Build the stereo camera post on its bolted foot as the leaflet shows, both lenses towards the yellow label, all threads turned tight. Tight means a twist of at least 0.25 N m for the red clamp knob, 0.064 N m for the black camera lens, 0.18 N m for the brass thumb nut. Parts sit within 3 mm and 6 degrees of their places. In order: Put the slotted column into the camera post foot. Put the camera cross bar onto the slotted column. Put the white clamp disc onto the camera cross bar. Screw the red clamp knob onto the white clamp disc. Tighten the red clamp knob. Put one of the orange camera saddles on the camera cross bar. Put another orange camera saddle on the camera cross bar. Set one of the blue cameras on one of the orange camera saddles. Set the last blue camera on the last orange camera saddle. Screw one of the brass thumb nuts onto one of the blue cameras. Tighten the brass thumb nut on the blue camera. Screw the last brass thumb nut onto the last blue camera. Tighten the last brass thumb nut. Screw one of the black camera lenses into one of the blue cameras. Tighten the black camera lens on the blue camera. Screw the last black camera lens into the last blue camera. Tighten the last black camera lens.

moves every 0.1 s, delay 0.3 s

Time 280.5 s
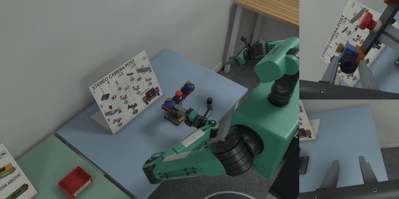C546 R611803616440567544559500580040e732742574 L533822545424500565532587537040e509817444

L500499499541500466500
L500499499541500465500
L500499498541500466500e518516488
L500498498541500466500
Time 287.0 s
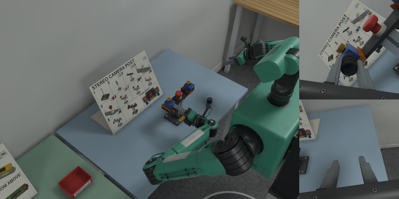C546 R611803616440567544559500580040e732742574 L532821546424500564519595523029e507814447

L501500498500500499511
hold
hold
hold
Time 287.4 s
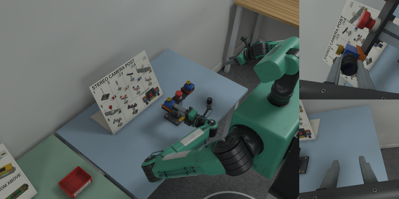C546 R611803616440567544559500580040e732742574 L532821545423500564517597520032e507814447

L500499499504500497500
L500499499518500485500
L500499498532500473500
L500499498539500467500e516519485
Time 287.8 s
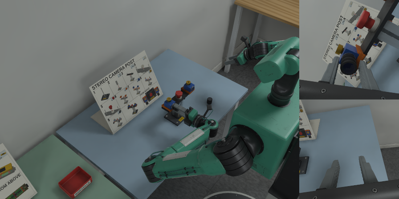C546 R611803616440567544559500580040e732742574 L532822545424500564518596521040e507814446

L500499499541500466500
L500499499541499465500
L500499498540499466500e518517487
L501498498541500466500
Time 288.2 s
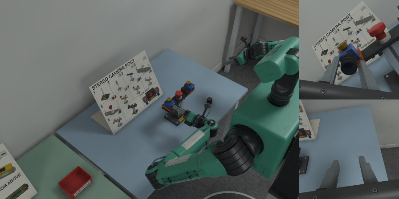C546 R611803616440567544559500580040e732742574 L532822545424500565551561560040e514823440

L501499499541500466500
L500499499540500466500e520514489
L500499499541500466500
L500499498541500466500e519512491
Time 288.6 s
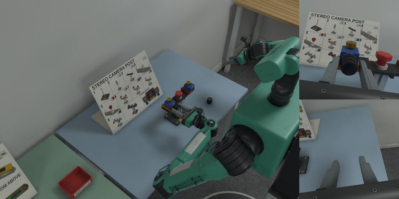C546 R611803616440567544559500580040e732742574 L532822545424500565564484575040e523830433

L500499498540500466500
L500498499540500466500
L500499499540499465500e521509493
L500499498541499465500
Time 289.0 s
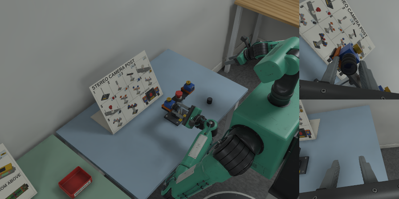C546 R611803616440567544559500580040e732742574 L532822545424500565537418543040e531836429

L500499498541500466500
L501499498541500466500e520508494
L500499499541500465500
L500499499540500466500
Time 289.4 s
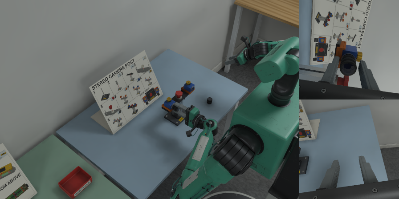C546 R611803616440567544559500580040e731742575 L532822545423500564487402484040e541840425

L500499498541500466500e521506496
L501499498540500466500
L500499499540500465500e520504497
L500498499541500466500
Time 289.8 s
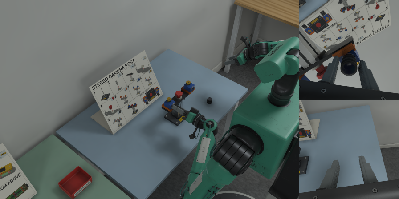C546 R611803616440567544559500580040e731742575 L532822545424500564445448435040e551843423

L500499499541500466500e520503498
L500500498541500466500
L500499498541500465500e520502499
L500499498540500466500
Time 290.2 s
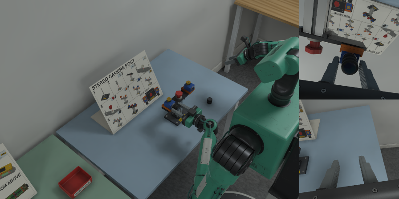C546 R611803616440567544559500580040e731742575 L532822545424500564438526426040e560845421

L500498499538500468500e518501500
L500499499526500478500
L500499499514500489500
L500499498505500496500
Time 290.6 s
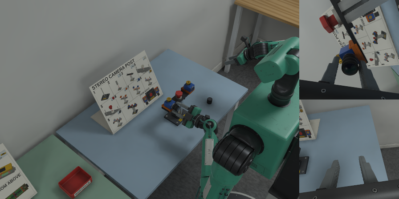C546 R611803616440567544559500580040e731742575 L532822545423500564469588463040e569845420

hold
hold
L500499499500500501477
hold
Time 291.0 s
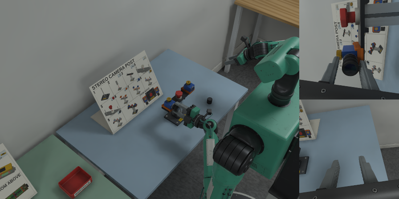C546 R611803616440567544559500580040e731742575 L532822545424500565484597481040e571845420

hold
hold
L500497499498500502500
L500497499483500515500
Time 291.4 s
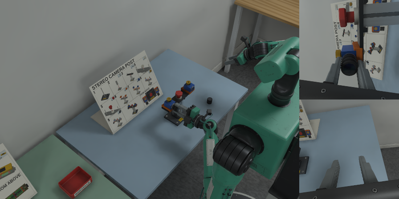C546 R611803616440567544559500580040e731742575 L532822545424500565484597480029e570846420

L500497499468500528500e482499503
L500497499461500534500
L501498499459500535500e478498504
L501498499459500535500
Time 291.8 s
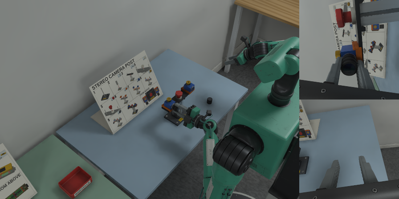C546 R611803616440567544559500580040e731742575 L532822545424500564470588463029e567845420

L501498499460500534500
L501498499459500534500e477496505
L501498499459500535500
L500498498459500535500
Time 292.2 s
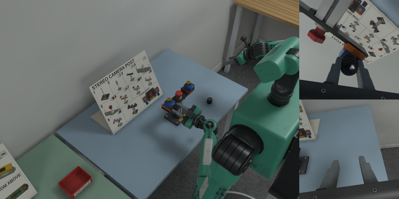C546 R611803616440567544559500580040e732742574 L532822545424500564438526426029e558844421

L500498498459500535500e478494506
L501499498460500535500
L501499498459500535500e477493507
L501499498459500535500
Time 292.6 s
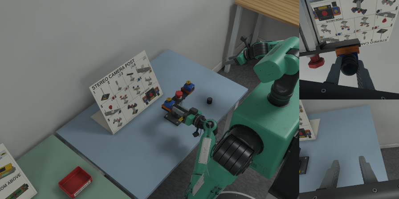C546 R611803616440567544559500580040e732742574 L532822545423500564446447435029e548842423

L501499498459500535500
L501499498459500534500e477491508
L501499498459500535500
L501499498459501535500
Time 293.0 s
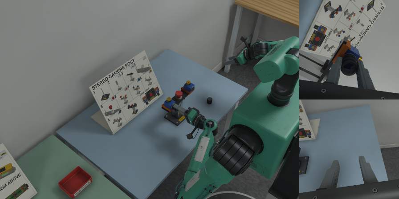C546 R611803616440567544559500580040e732742574 L532822546423500564488402486029e539839426

L501499498459501535500e478488510
L501499498459500535500
L501499498459500535500
L501499498459500535500e478485513
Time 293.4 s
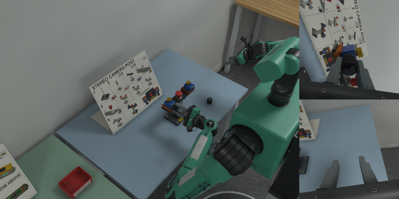C546 R611803616440567544559500580040e732742574 L532822546424500565538420545029e529834430

L501499498459500535500
L501499498460500534500
L501499498459500534500e481483515
L501499498459500535500
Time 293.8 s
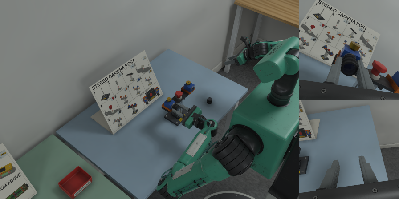C546 R611803616440567544559500580040e732742574 L532822546423500564564490576029e520828435

L501500498459501534500
L501500498459500534500e482479517
L501500498462500532500
L501500498476501519500
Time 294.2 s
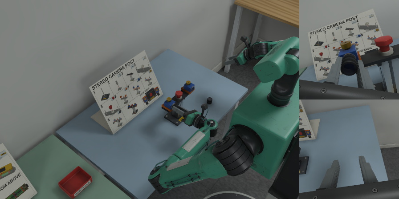C546 R611803616440567544559500580040e732742574 L532822546423500564548566558029e511820442

L501500498492500507500
L501500498499500501500
hold
L501500498500500499511
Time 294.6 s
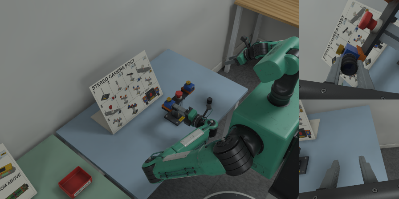C546 R611803616440567544559500580040e732742574 L532821546423500564517596521029e507814446

hold
hold
hold
L500499499504500497500
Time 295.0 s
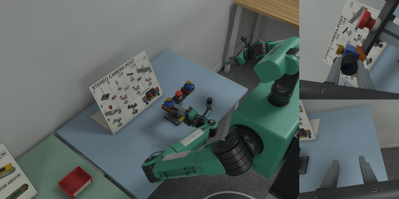C546 R611803616440567544559500580040e732742574 L532822545423500564517597520039e507814446

L500499499518500485500
L500499499533500472500
L500498499539500467500
L500498498540500466500e517518486
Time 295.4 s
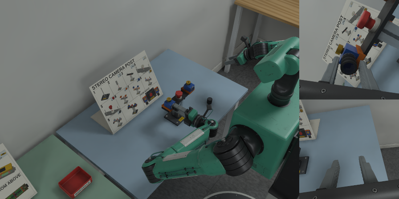C546 R611803616440567544559500580040e732742574 L532822545424500564522594526040e509816445

L500499498541500466500
L500499499541499466500
L500499499540499466500e519515489
L501499499541500466500
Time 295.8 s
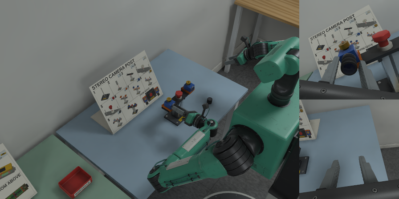C546 R611803616440567544559500580040e732742574 L532821545424500565558544568040e516825437

L501499499541500466500
L500499498540500466500e519513490
L500498498540500466500
L500499499540500466500
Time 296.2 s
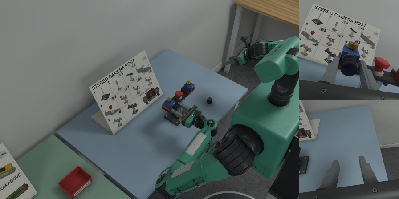C546 R611803616440567544559500580040e732742574 L532822546424500565560464571040e525832432

L500499499541500465500e521510492
L500499498541499466500
L500499498540499466500e520509494
L501499499540500466500
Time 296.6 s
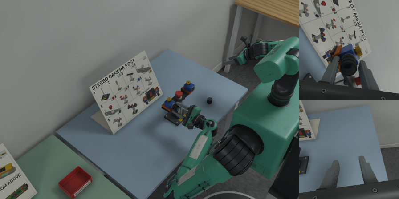C546 R611803616440567544559500580040e732742574 L532822546424500565525408530040e534837427

L500498499541500466500
L500499498541500466500e520506495
L500499498541500465500
L500499499540500466500
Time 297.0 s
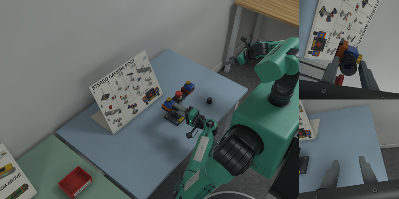C546 R611803616440567544559500580040e731742575 L532822546424500564474408470040e544841424

L500499499540500466500e520505497
L500499498541500466500
L500499498541500466500e520504497
L501500498540500466500
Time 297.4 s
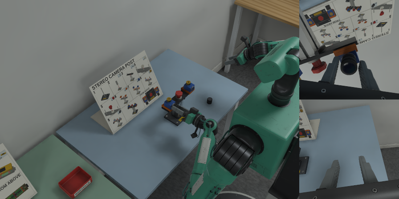C546 R611803616440567544559500580040e731742575 L532822546424500564439466428040e553843422

L501499499540500466500e520502499
L500498499541500465500
L499498499541500466500
L500499498538500468500e517502499
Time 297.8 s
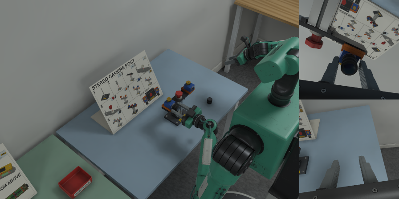C546 R611803616440567544559500580040e731742575 L532822545423500564442545431040e563845421

L500500498527500478500
L500499498514500489500
L500499499505500496500
hold
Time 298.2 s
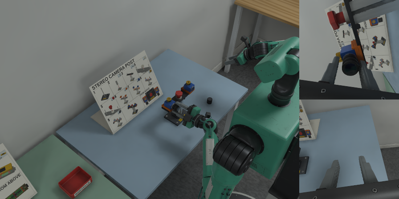C546 R611803616440567544559500580040e731742575 L532822545424500564478594474040e570846420

hold
L500499498500500500477
hold
hold
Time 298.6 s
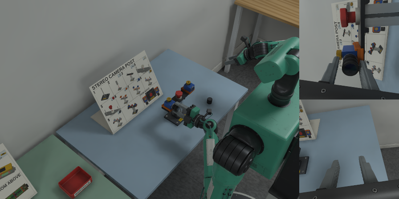C546 R611803616440567544559500580040e731742575 L532822545423500564484597481040e571846420

hold
L500497499498500503500
L501497499484500515500
L501497499469500527500e483499502
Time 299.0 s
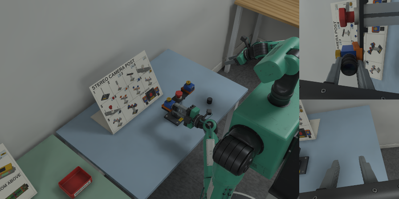C546 R611803616440567544559500580040e731742575 L532822545423501564485597481029e571846420

L501497499463500532500
L501498499462500533500
L501498499461500533500e478497503
L501498499461500533500
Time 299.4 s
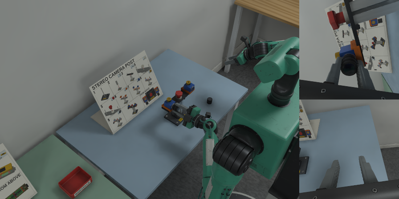C546 R611803616440567544559500580040e731742575 L532822545423500564460578452029e565845420

L501498499461500532500
L501498498462500532500e479497505
L501498498462500533500
L501498498462500533500
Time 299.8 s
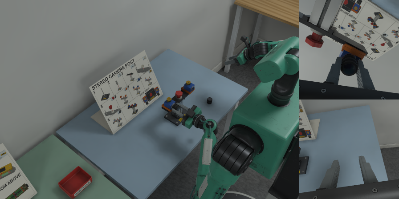C546 R611803616440567544559500580040e731742574 L532822545423500564436512424029e557844421

L501499498462500533500e478494506
L501499498461500533500
L501499498461500533500
L501499498462500532500e479492507
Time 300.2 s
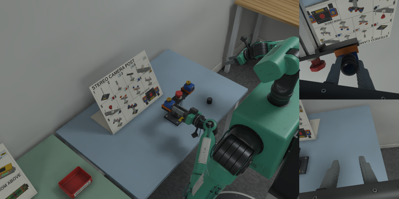C546 R611803616440567544559500580040e732742574 L532822546423500564449439439029e547842423

L501499498461500533500
L501499498461500533500
L501499498462500532500e479491509
L501499498461500533500
